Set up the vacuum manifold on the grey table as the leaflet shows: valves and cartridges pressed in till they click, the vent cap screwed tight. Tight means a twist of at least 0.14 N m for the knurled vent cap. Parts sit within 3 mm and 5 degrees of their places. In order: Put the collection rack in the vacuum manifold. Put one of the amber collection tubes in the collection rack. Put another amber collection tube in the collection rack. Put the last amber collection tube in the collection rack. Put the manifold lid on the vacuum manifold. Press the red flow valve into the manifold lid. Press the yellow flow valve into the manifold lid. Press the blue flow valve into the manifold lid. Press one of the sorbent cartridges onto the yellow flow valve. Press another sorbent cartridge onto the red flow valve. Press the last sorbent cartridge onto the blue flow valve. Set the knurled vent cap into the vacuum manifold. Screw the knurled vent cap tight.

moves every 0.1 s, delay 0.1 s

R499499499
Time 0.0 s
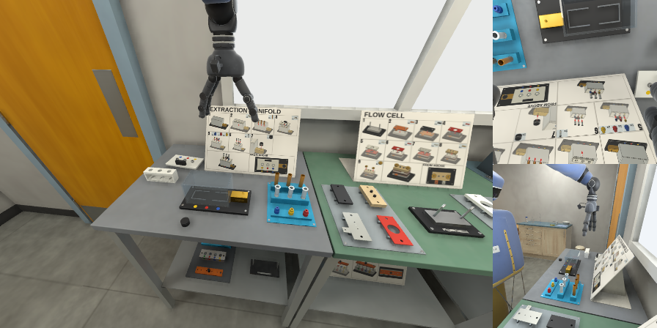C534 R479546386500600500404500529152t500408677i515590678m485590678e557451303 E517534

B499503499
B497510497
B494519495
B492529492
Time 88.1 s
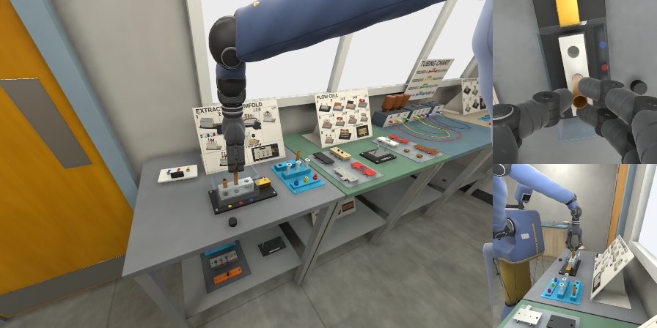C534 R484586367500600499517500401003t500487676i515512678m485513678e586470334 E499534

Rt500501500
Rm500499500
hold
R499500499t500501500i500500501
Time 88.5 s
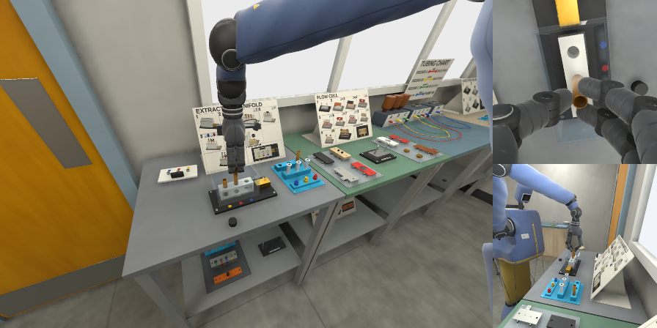C534 R484586367500600500517500401003t500487676i515512678m485513678e586471335 E499534

R499505499
R499511499
R499516500t500500499
R499517500i500500499
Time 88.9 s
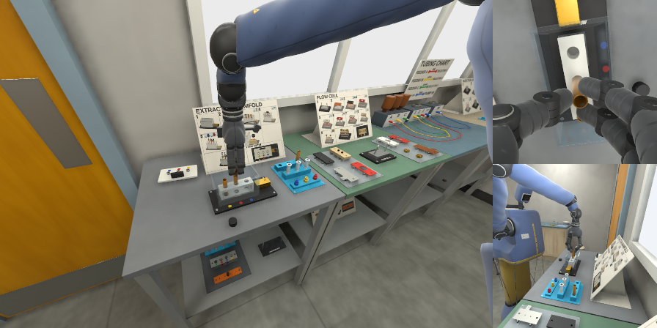C534 R484589368500600499517500401003t500487677i515513679m485513678e586472336 E499534

R499514499
R499509499
hold
Ri500499500
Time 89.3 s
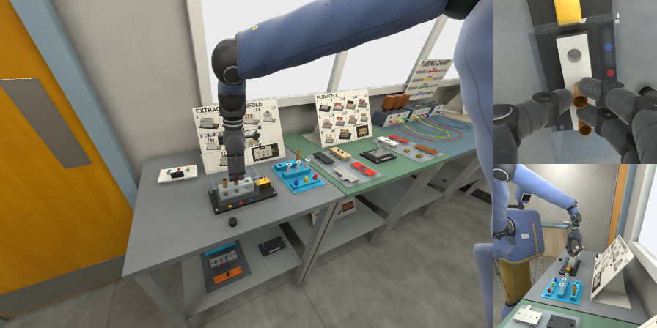C534 R484595368500600499517500401003t500487676i515513678m485513678e586476339 E499534

Rt500501500
Rm500498499
R499500499
Rt500499501i500501500m500500499
Rt500495501i500504500m500504500
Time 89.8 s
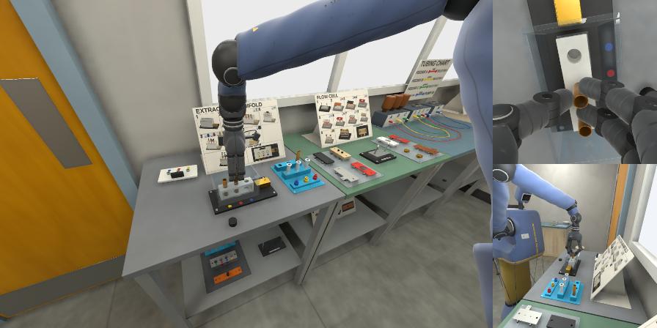C534 R484595368500600500517500401002t500487676i515513678m485513678e586476339 E499534

Rt500492501i500507500m500506500
Rt500491501i500507500m500506500
Rt500490501i500509501m500505500
Rt500489502i500510502
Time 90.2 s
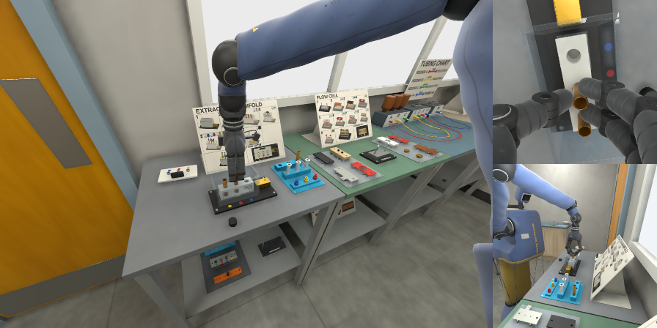C534 R484595368500600500517500401006t500487675i515512676m485518678e586476339 E499534

Rt500488503i500511503m500501500
R499499500t500487503i500512503
R499493500t500486504i500513503
R499486500t500485504i500512503e501493493
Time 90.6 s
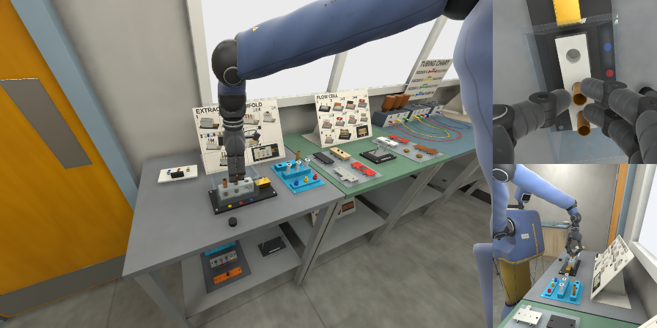C534 R484595368500600499517499402011t500484674i515516677m485520678e586476339 E499534

R499478501t500487504e502488490
R502472503t500498501i500497499m500499500e505488488
R514474510t500508498i500491498m500496499e513491488
R527480519t500514496i500489497m500494498e521495488
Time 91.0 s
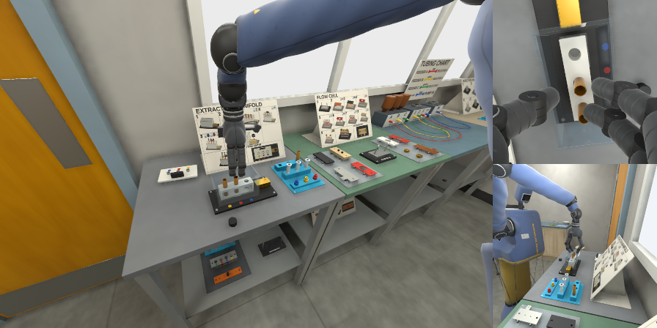C534 R485587368500600500517500401029t500472678i515526679m485520678e587471335 E499534

R537486525t500504499i500496499m500501500
R540492528m500502501
R540495529i500502501
R540497529t500498501e521503493
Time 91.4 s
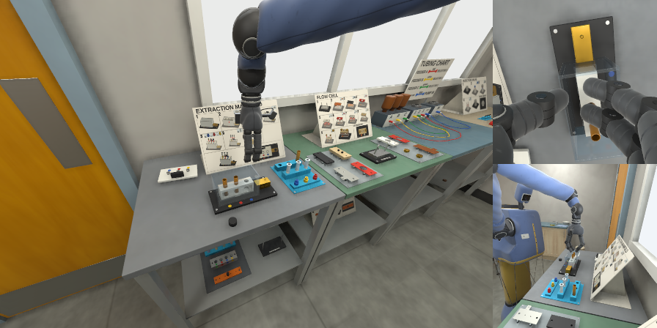C534 R500581379499600499517499401014t500481676i515518677m485518677e597470330 E499534

R541499528e519503493
R541500528e518505495
R541502528e517507497
R541503529e515507498
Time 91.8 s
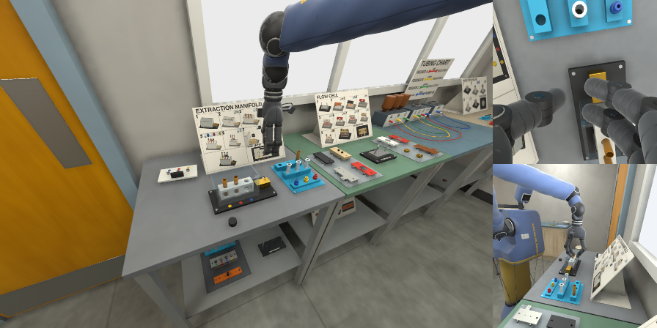C534 R518580392499600499517499402017t500479677i515519678m485519678e606471327 E499534

R541504529
R540505528501500499500
R540507528
R540509528
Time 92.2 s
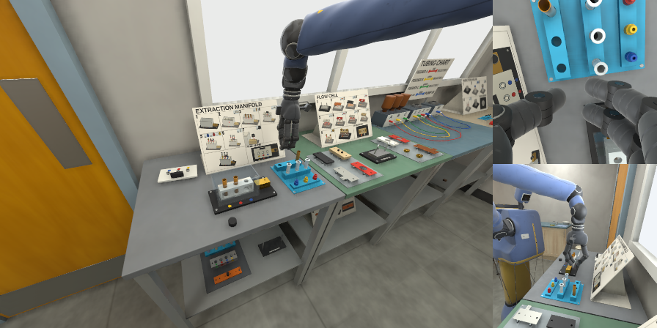C534 R536583404499600499517499402017t500479677i515519678m485519678e612475326 E499534

R538513527e508511504
R533516524e506511505
R521515516
R511513508
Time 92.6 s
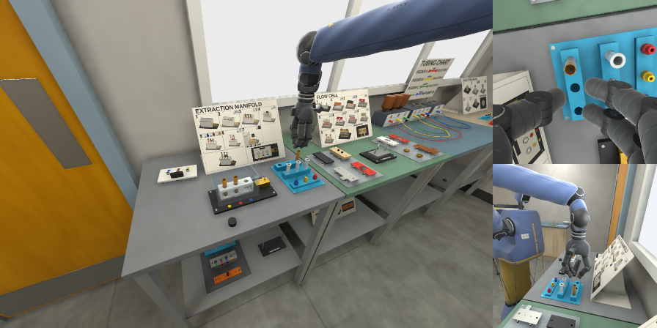C534 R552588416499600499517499402017t500479677i515519678m485519678e615479327 E499534

R504507502
hold
hold
hold
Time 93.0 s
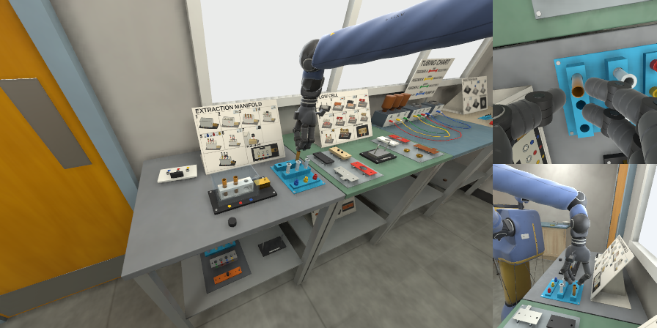C534 R556592418500600499517499402017t500479677i515519678m485519678e616481328 E499534

R498503499i500501500m500501500
R498507498501499500500
R499510498
R500510499
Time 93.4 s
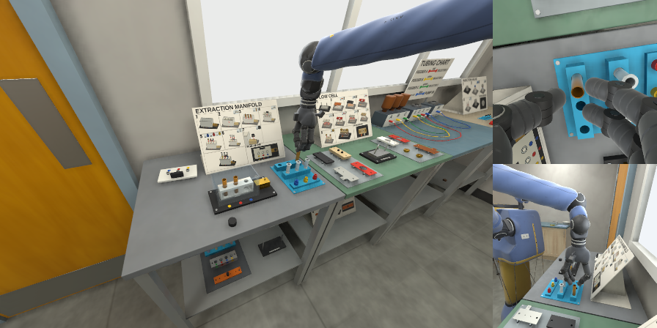C534 R556594418500600500518500402018t500479677i515520678m485520678e617482329 E499534

R499510499
R499508499
R499504499
hold
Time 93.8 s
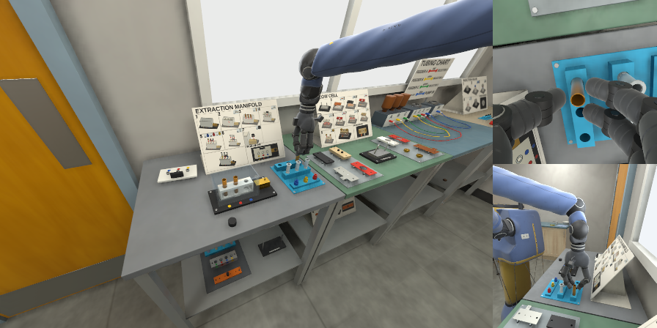C534 R556599418500600500518500402018t500479677i515520678m485520678e618485330 E499534

hold
hold
Rt500505500i500495500m500495500
hold
Rt500505500i500495500m500495500
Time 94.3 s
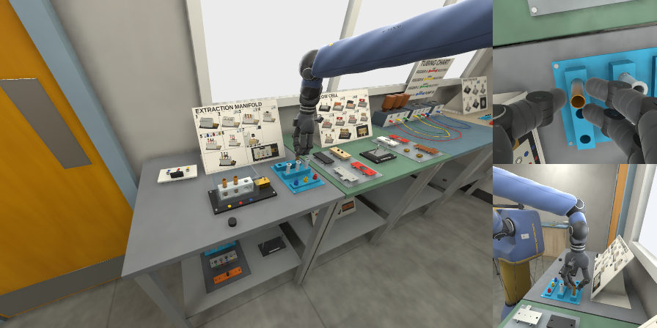C534 R556599418500600500518500402014t500481677i515518678m485518678e618485330 E499534

Rt500501500i500499500m500499500
Rt500504499i500497499m500497499
Rt500501500i500498500m500498500
R499494499t500503499i500498499m500498499
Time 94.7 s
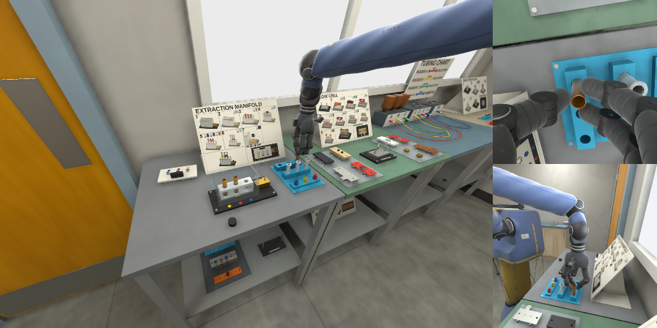C534 R556599418500600500518500402007t500485676i515515678m485515678e618485330 E499534

R499486499t500505498i500496499m500496499
R498476498t500507497i500495498m500495498
R496469497t500504498i500496499m500496499e493486494
R488466491t500504499e491483493
